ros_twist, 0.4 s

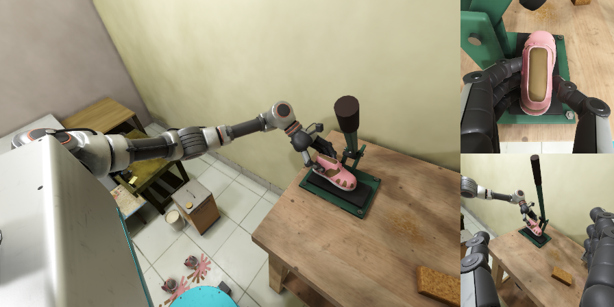R 319 -366 404, 65 75 -7, 72 -58 38, 126, tips 0 -75 145, 23 74 147, 0 74 147, -23 74 147. L 718 29 89, 15 -80 -58, -98 -19 1, 36, tips 0 27 145, 23 -22 147, 0 -27 147, -23 -26 147. Base. Camera 243 -209 674, 32 62 -72, 81 -57 -14

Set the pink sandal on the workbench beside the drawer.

right_twist: {linear: {x: 0.000, y: 0.000, z: 0.000}, angular: {x: 0.00, y: 0.00, z: 0.00}}
right_gripper: {position: 0.126}
right_thumb: {thumb_x: 0.000, thumb_y: 0.000, thumb_z: 0.000}
right_index: {index_x: 0.000, index_y: 0.000, index_z: 0.000}
right_middle: {middle_x: 0.000, middle_y: 0.000, middle_z: 0.000}
right_ring: {ring_x: 0.000, ring_y: 0.000, ring_z: 0.000}
left_twist: {linear: {x: -0.013, y: -0.004, z: 0.005}, angular: {x: 0.01, y: 0.00, z: -0.02}}
left_gripper: {position: 0.021}
left_thumb: {thumb_x: 0.000, thumb_y: 0.000, thumb_z: 0.000}
left_index: {index_x: 0.000, index_y: 0.000, index_z: 0.000}
left_middle: {middle_x: 0.000, middle_y: 0.000, middle_z: 0.000}
left_ring: {ring_x: 0.000, ring_y: 0.000, ring_z: 0.000}
cmd_vel: {linear: {x: 0.000, y: 0.000}, angular: {z: 0.000}}
